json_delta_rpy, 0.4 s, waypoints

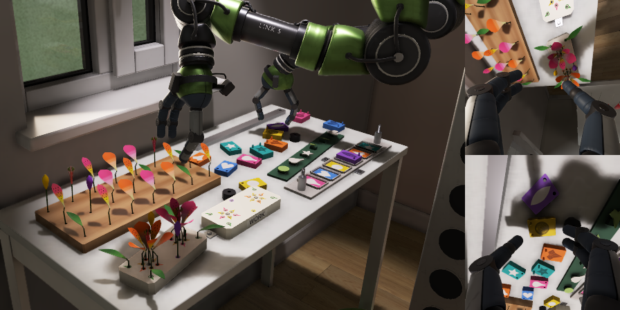R 503 -148 65, 0 0 -100, -89 -45 0, 63, tips 0 -41 146, 12 40 147, -12 39 147. L 317 422 221, 24 14 -96, -92 35 -18, 64, tips 0 41 146, 12 -40 147, -12 -40 147. Base. Camera -318 1021 608, 58 -69 -43, -76 -65 4

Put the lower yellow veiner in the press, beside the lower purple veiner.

{"right": {"position": {"x": -0.1, "y": -1.1, "z": -43.7}, "rotation": {"roll": 0.0, "pitch": 0.0, "yaw": -0.5}, "thumb": {"thumb_x": 0.0, "thumb_y": -0.2, "thumb_z": 0.0}, "index": {"index_x": 0.0, "index_y": 0.1, "index_z": 0.3}, "middle": {"middle_x": 0.0, "middle_y": -0.1, "middle_z": 0.0}}, "left": {"position": {"x": -0.2, "y": -0.3, "z": 0.1}, "thumb": {"thumb_x": 0.0, "thumb_y": -0.6, "thumb_z": 0.0}, "index": {"index_x": 0.0, "index_y": 0.4, "index_z": 0.0}, "middle": {"middle_x": 0.0, "middle_y": 0.1, "middle_z": 0.0}}, "base": {"forward": 0.0, "left": 0.1, "turn_left": 0.0}}
